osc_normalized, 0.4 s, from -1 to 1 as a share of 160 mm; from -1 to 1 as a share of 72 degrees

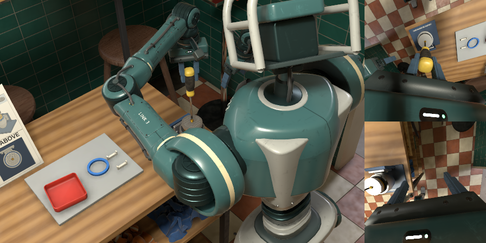R 447 -298 194, 28 3 -96, 8 -100 0, 90. L 437 -92 315, -2 1 -100, 54 84 -1, 29. Base. Camera -403 612 1172, 57 -45 -69, -66 -75 -5

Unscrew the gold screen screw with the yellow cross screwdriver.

[0.000, 0.000, 0.000, 0.000, 0.000, 0.000, -0.64, -0.001, -0.001, -0.003, 0.000, 0.002, -0.654, 1.00, 0.000, 0.000, 0.000]
